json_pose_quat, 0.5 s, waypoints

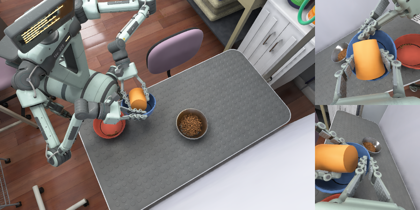R 584 -158 994, 76 40 -52, 55 -81 18, 5. L 537 -96 976, 59 -56 -58, -77 -61 -19, 72. Camera 734 -392 1779, -13 35 -93, 93 37 1
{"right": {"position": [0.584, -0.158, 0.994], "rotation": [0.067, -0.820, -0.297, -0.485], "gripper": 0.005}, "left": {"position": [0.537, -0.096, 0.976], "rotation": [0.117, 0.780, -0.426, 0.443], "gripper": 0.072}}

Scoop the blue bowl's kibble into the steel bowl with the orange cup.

{"right": {"position": [0.590, -0.167, 0.977], "rotation": [0.156, -0.836, -0.245, -0.465], "gripper": 0.000}, "left": {"position": [0.541, -0.103, 0.969], "rotation": [0.031, 0.829, -0.478, 0.289], "gripper": 0.063}}
